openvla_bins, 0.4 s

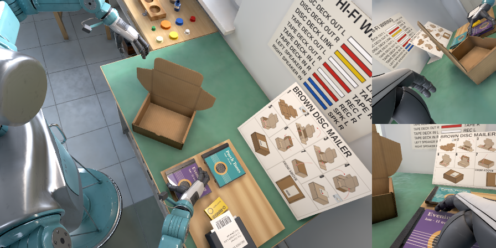R -1 198 863, -33 -26 91, 91 -35 23, 96, tips 16 -19 118, 22 108 122, 4 116 121. L -209 -282 920, 2 48 88, -96 -24 16, 80, tips 15 1 125, 21 -94 126, 4 -94 126. Base. Camera 1660, 14 -43 -89

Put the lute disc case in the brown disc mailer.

131 118 110 128 128 128 255 128 128 128 128 129 128 128 128 128 128 128 128 128 128 128 212 128 128 128 128 128 128 128 128 128 128 128 128
